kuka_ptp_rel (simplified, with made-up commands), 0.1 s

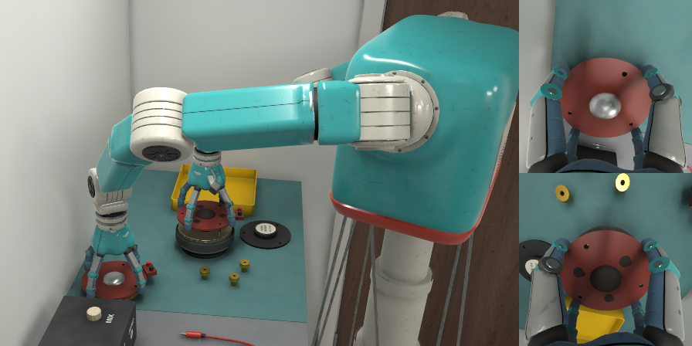R joints 62 0 -63 58 55 -87 68, 445 45 89, -1 0 -100, 100 -6 -1, 124, tips 0 -69 124, 69 0 124, 0 68 124, -69 0 124. L joints 76 38 -115 65 -72 46 -56, 518 283 30, 0 0 -100, -4 -100 0, 124, tips 0 69 124, 68 0 124, 0 -68 124, -69 0 124. Torso joints 610. Base. Camera -169 1128 801, 37 -82 -44, -90 -44 7

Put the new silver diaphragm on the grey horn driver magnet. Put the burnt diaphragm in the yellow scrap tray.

R: PTP_REL {A1 0.03, A2 0.08, A3 0.05, A4 0.13, A5 0.03, A6 -0.10, A7 0.02}
R: GRIP(109.0)
L: GRIP(109.0)
